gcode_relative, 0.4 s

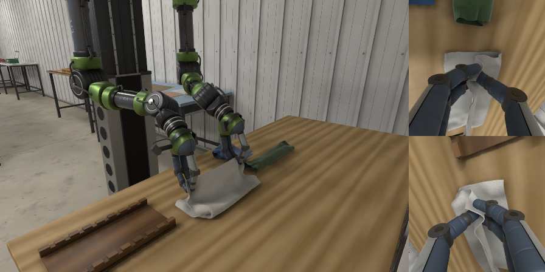R 535 -202 926, 33 -7 -94, -93 18 -34, 0, tips 0 -2 145, 12 3 147, -12 4 147. L 534 12 925, 34 -5 -94, 94 7 34, 0, tips 0 3 145, 12 -3 146, -12 -6 148. Base. Camera 974 -609 1279, -65 68 -34, 73 69 -1

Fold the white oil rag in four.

T1 G91 G1 X-8.8 Y0.0 Z-14.6 A-0.3 B-2.0 C0.0 S0.0
T2 G91 G1 X-9.3 Y0.0 Z-14.5 A0.3 B-2.0 C0.0 S0.3
